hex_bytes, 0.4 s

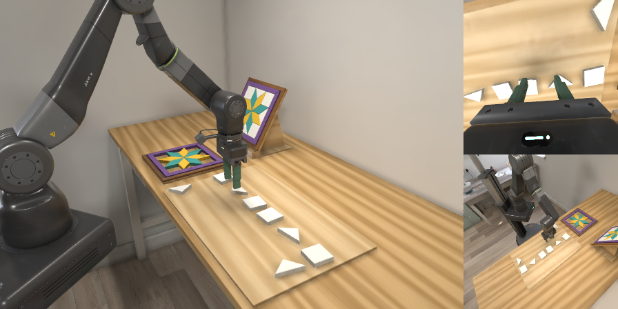R -17 494 943, 0 100 1, -40 -1 92, 54. Base. Camera 584, -1 40 92, 100 4 0

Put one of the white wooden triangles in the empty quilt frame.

82129A8027FF80385981B800800800
